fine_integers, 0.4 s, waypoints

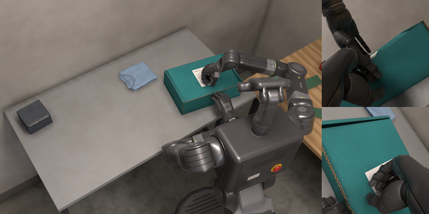R 481 -94 116, -13 -9 -99, 83 53 -16, 12, tips 15 33 124, 21 60 125, 4 61 125, -13 61 122, -27 63 109. L 401 -119 62, 71 -8 -70, -70 7 -71, 17, tips 15 -31 124, 21 -62 125, 4 -63 126, -12 -63 122, -28 -65 109. Base. Camera -537 655 1560, 54 -26 -80, -39 -92 3
48108,-9445,11643,-14718,-26818,2229,1239,1490,3308,12403,2094,6039,12524,439,6055,12512,-1253,6145,12169,-2749,6341,10929,40106,-11896,6198,-16773,18617,-7790,1684,1511,-3082,12440,2127,-6218,12530,404,-6315,12569,-1203,-6319,12153,-2764,-6539,10917,0,0,0

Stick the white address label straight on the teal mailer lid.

48119,-9451,13326,-14648,-26882,2033,1351,1495,3308,12402,2109,6165,12568,441,6052,12510,-1255,6139,12172,-2756,6330,10929,39244,-11433,7038,-16910,18620,-7643,1884,1520,-3071,12442,2126,-6170,12534,398,-6747,12717,-1201,-6290,12155,-2765,-6547,10916,-2,5,2
